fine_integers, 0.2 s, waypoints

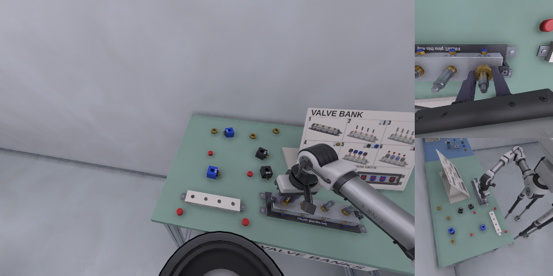R 539 -200 64, -1 0 -100, -23 97 0, 31. Base. Camera 249 15 617, 68 13 -72, 19 -98 0
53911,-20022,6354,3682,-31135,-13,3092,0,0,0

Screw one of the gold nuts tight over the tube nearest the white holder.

54006,-19997,6354,-4238,-31121,17,1992,8,-6,2
